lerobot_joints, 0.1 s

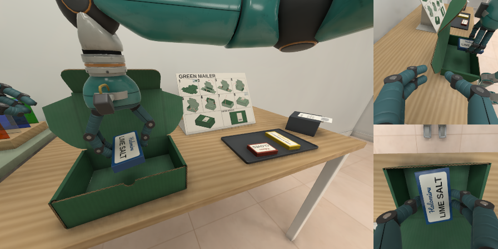R joints 88 27 -68 87 77 -92 -15, 465 19 908, 7 -1 -100, -4 100 -1, 54, tips 0 -35 145, 12 35 147, -12 37 146. L joints 54 60 -27 80 109 -73 33, 565 232 986, 20 -73 -65, -97 -25 -2, 34, tips 0 26 145, 12 -25 147, -12 -25 147. Torso joints 475. Base. Head -19 24. Camera 195 -30 1062, 87 -30 -40, -33 -95 0
{"right_j1.pos": 88.1, "right_j2.pos": 26.7, "right_j3.pos": -68.4, "right_j4.pos": 87.5, "right_j5.pos": 76.8, "right_j6.pos": -91.9, "right_j7.pos": -15.3, "right_grip.pos": 43, "right_thumb_x.pos": 0.0, "right_thumb_y.pos": -34.8, "right_thumb_z.pos": 145.2, "right_index_x.pos": 11.5, "right_index_y.pos": 35.1, "right_index_z.pos": 146.7, "right_middle_x.pos": -11.5, "right_middle_y.pos": 37.0, "right_middle_z.pos": 146.5, "left_j1.pos": 54.4, "left_j2.pos": 60.1, "left_j3.pos": -27.0, "left_j4.pos": 79.7, "left_j5.pos": 108.8, "left_j6.pos": -73.3, "left_j7.pos": 32.6, "left_grip.pos": 27, "left_thumb_x.pos": 0.0, "left_thumb_y.pos": 26.2, "left_thumb_z.pos": 145.0, "left_index_x.pos": 11.5, "left_index_y.pos": -24.8, "left_index_z.pos": 146.7, "left_middle_x.pos": -11.5, "left_middle_y.pos": -24.5, "left_middle_z.pos": 146.5, "t1.pos": 474.8, "forward.pos": 0.0, "left.pos": 0.0, "turn_left.pos": 0.0, "pan.pos": -19.0, "tilt.pos": 23.7}

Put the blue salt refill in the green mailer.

{"right_j1.pos": 87.1, "right_j2.pos": 26.0, "right_j3.pos": -69.1, "right_j4.pos": 86.1, "right_j5.pos": 75.7, "right_j6.pos": -90.7, "right_j7.pos": -15.9, "right_grip.pos": 31, "right_thumb_x.pos": 0.0, "right_thumb_y.pos": -26.0, "right_thumb_z.pos": 143.8, "right_index_x.pos": 11.5, "right_index_y.pos": 28.4, "right_index_z.pos": 146.2, "right_middle_x.pos": -11.5, "right_middle_y.pos": 30.4, "right_middle_z.pos": 146.2, "left_j1.pos": 54.4, "left_j2.pos": 60.1, "left_j3.pos": -27.0, "left_j4.pos": 79.6, "left_j5.pos": 108.8, "left_j6.pos": -73.3, "left_j7.pos": 32.6, "left_grip.pos": 27, "left_thumb_x.pos": 0.0, "left_thumb_y.pos": 26.5, "left_thumb_z.pos": 145.1, "left_index_x.pos": 11.5, "left_index_y.pos": -25.3, "left_index_z.pos": 146.8, "left_middle_x.pos": -11.5, "left_middle_y.pos": -24.9, "left_middle_z.pos": 146.6, "t1.pos": 474.8, "forward.pos": -0.1, "left.pos": 0.2, "turn_left.pos": 0.0, "pan.pos": -19.0, "tilt.pos": 23.7}
